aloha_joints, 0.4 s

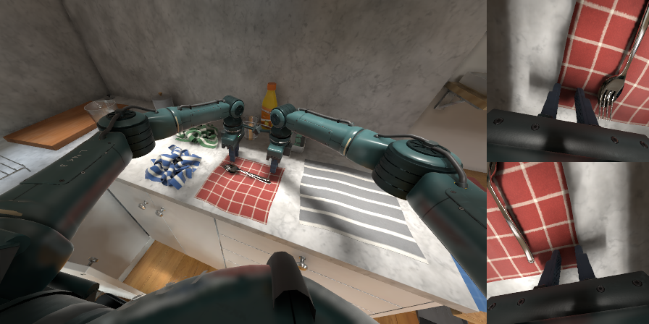R joints 84 1 -91 50 86 -85 -30, 572 -5 931, 1 0 -100, 98 -19 0, 25. L joints 85 19 -93 55 88 -84 -64, 603 160 931, 0 1 -100, -99 16 0, 25. Torso joints 424. Base. Head 12 42. Camera 111 17 1359, 73 15 -67, 21 -98 0
[1.485, 0.340, -1.620, 0.953, 1.540, -1.463, -1.118, 0.23, 1.468, 0.026, -1.597, 0.873, 1.508, -1.478, -0.530, 0.22, 0.424, 0.000, 0.000, 0.000, 0.209, 0.734]

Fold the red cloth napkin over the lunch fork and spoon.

[1.480, 0.338, -1.622, 0.947, 1.540, -1.459, -1.120, 0.23, 1.464, 0.025, -1.598, 0.871, 1.506, -1.475, -0.531, 0.22, 0.424, 0.000, 0.000, 0.001, 0.211, 0.733]
